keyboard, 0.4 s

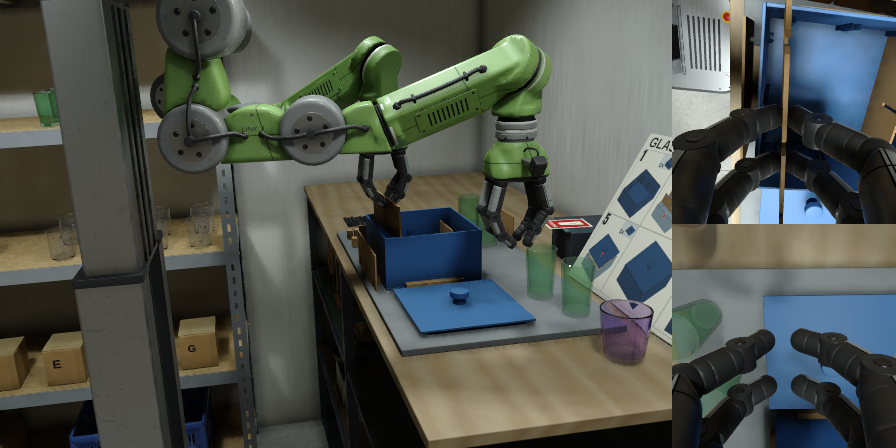R 260 299 969, 1 100 0, -99 1 -16, 10, tips 18 -13 147, 18 13 146, -18 12 146, -18 -13 147. L 80 289 1217, 4 100 1, 97 -4 22, 0, tips 18 7 146, 18 -7 146, -18 -8 147, -18 7 147. Base. Camera 452, -1 26 96, 100 5 0

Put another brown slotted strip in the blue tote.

R> x1 L> d1 f27 e3 j1 thumb 0 2 1 index 0 -1 0 middle 0 -1 1 ring 0 1 0
